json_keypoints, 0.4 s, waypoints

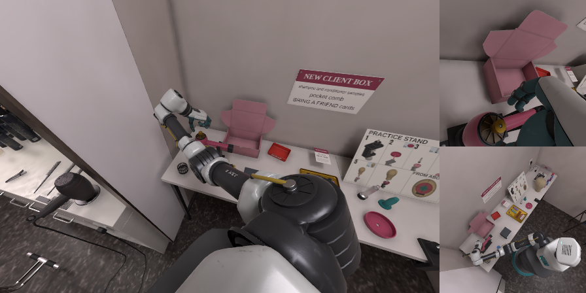R 552 -416 235, 0 0 -100, -28 -96 0, 55, tips 15 11 124, 23 82 125, 6 82 126, -10 41 66, -22 39 60. Base. Head -45 47. Camera 49 -61 738, 48 -48 -73, -71 -71 0
{"arm": {"points": [552.1, -416.1, 355.2, 562.6, -379.5, 235.3, 541.5, -451.9, 235.1], "thumb": [15.2, 11.4, 124.4], "index": [23.5, 81.6, 125.5], "middle": [6.1, 82.1, 125.6], "ring": [-9.8, 40.6, 65.8], "little": [-21.5, 38.7, 60.0]}, "base": [0.0, 0.0, 0.000], "head": [-0.788, 0.817]}

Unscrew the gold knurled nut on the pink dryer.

{"arm": {"points": [553.7, -414.8, 333.2, 562.7, -391.1, 213.3, 544.2, -437.4, 213.1], "thumb": [15.3, 23.6, 124.4], "index": [23.4, 69.2, 125.4], "middle": [6.1, 69.7, 125.6], "little": [-21.3, 38.6, 60.0]}, "base": [-0.1, 0.2, 0.000], "head": [-0.785, 0.814]}
